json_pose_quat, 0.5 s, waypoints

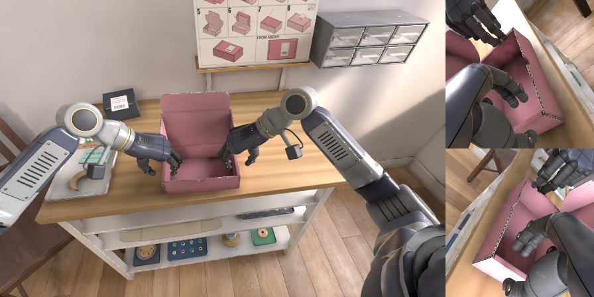R 482 -158 868, 14 0 -99, 17 99 2, 38, tips 15 21 125, 24 73 125, 6 73 125, -10 40 66, -21 39 60. L 505 51 868, 14 -3 -99, 7 100 -2, 38, tips 15 -20 124, 24 -72 125, 6 -73 125, -10 -40 66, -21 -39 59. Base. Head -14 46. Camera 112 -20 1335, 67 -17 -72, -24 -97 0
{"right": {"position": [0.482, -0.158, 0.868], "rotation": [0.071, 0.084, 0.994, 0.004], "gripper": 0.038, "thumb": [0.015, 0.021, 0.125], "index": [0.024, 0.073, 0.125], "middle": [0.006, 0.073, 0.125], "ring": [-0.010, 0.040, 0.066], "little": [-0.021, 0.039, 0.060]}, "left": {"position": [0.505, 0.051, 0.868], "rotation": [0.071, 0.032, 0.997, -0.012], "gripper": 0.038, "thumb": [0.015, -0.020, 0.124], "index": [0.024, -0.072, 0.125], "middle": [0.006, -0.073, 0.125], "ring": [-0.010, -0.040, 0.066], "little": [-0.021, -0.039, 0.059]}, "base": [0.000, 0.000, 0.000], "head": [-0.244, 0.803]}

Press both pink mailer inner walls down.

{"right": {"position": [0.482, -0.155, 0.839], "rotation": [0.070, 0.100, 0.993, 0.003], "gripper": 0.020, "thumb": [0.015, 0.030, 0.125], "index": [0.024, 0.065, 0.125], "middle": [0.006, 0.064, 0.125]}, "left": {"position": [0.512, 0.053, 0.839], "rotation": [0.070, 0.051, 0.996, -0.012], "gripper": 0.021, "thumb": [0.015, -0.028, 0.124], "index": [0.024, -0.063, 0.125], "middle": [0.006, -0.064, 0.125]}}
